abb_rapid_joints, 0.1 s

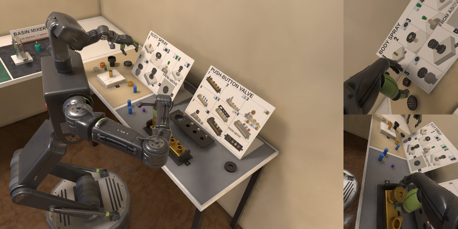R joints 88 50 -92 118 91 -50 -7, 401 -78 92, 1 0 -100, 27 96 0, 41, tips 15 18 124, 23 73 126, 6 74 125, -10 43 56, -22 42 51. L joints -30 65 47 124 55 -63 12, 416 481 163, 31 22 -93, -95 4 -30, 56, tips 15 -11 124, 24 -82 125, 6 -83 125, -10 -40 66, -22 -39 60. Torso joints 378. Base. Camera 37 -1032 1037, 32 68 -66, 93 -36 8
T_ROB_R: MoveAbsJ [87.7,49.7,-92.2,118.3,90.7,-50.4,-7.3], vmax, fine, tool0;
T_ROB_R: g_MoveTo 41.3;
T_ROB_R: Set_thumb [14.8,17.6,124.4];
T_ROB_R: Set_index [23.4,73.4,125.5];
T_ROB_R: Set_middle [6.3,74.4,125.1];
T_ROB_R: Set_ring [-9.9,43.2,56.3];
T_ROB_R: Set_little [-22.1,41.8,50.8];
T_ROB_L: MoveAbsJ [-29.7,64.9,47.2,124.2,55.0,-62.8,11.5], vmax, fine, tool0;
T_ROB_L: g_MoveTo 56.0;
T_ROB_L: Set_thumb [15.0,-11.2,124.4];
T_ROB_L: Set_index [23.6,-81.9,125.4];
T_ROB_L: Set_middle [6.0,-82.5,125.4];
T_ROB_L: Set_ring [-10.1,-40.2,66.4];
T_ROB_L: Set_little [-21.5,-39.0,59.6];
Set_torso [378.1];
Set_base [0.0,0.0,0.0];

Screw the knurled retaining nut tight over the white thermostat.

T_ROB_R: MoveAbsJ [86.1,49.5,-93.0,118.1,88.8,-49.2,-7.3], vmax, fine, tool0;
T_ROB_R: g_MoveTo 26.0;
T_ROB_R: Set_thumb [14.8,25.6,123.4];
T_ROB_R: Set_index [23.4,70.7,124.7];
T_ROB_R: Set_middle [6.3,69.7,123.3];
T_ROB_R: Set_ring [-10.0,43.4,56.1];
T_ROB_R: Set_little [-21.1,41.8,51.8];
T_ROB_L: g_MoveTo 56.2;
T_ROB_L: Set_thumb [15.1,-11.0,124.4];
T_ROB_L: Set_index [23.6,-82.0,125.4];
T_ROB_L: Set_middle [6.8,-82.6,125.4];
T_ROB_L: Set_ring [-10.1,-40.3,66.7];
T_ROB_L: Set_little [-20.7,-38.8,59.4];
Set_base [-0.1,0.0,0.0];
